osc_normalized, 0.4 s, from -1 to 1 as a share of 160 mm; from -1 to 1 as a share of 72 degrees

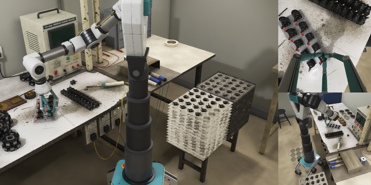R 482 7 804, -7 -15 -99, -76 65 -4, 17, tips 0 -18 199, 5 3 199, -17 10 200. Base. Camera -202 1388 1785, 12 -85 -51, -99 -14 0

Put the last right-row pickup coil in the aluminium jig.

[0.009, 0.014, -0.029, 0.038, -0.016, 0.008, 0.98, 0.000, 0.000, 0.000, 0.000, 0.000, 0.000, 0.000, 0.000, 0.000, 0.000, 0.000, 0.000]
